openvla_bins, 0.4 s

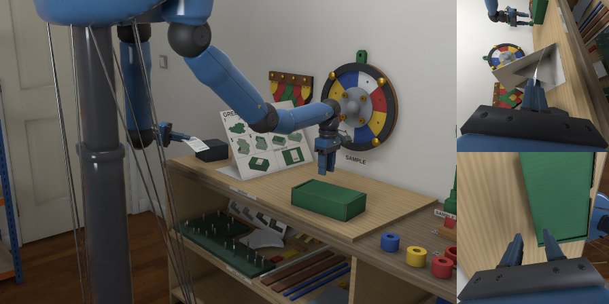R 354 65 1724, 0 96 28, -70 20 -68, 42. L -173 -55 1995, 98 20 -6, -15 90 41, 0. Base. Camera 685, 0 -96 -29

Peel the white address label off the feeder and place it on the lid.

128 128 128 128 128 128 113 128 128 128 128 128 128 0 122 44 128
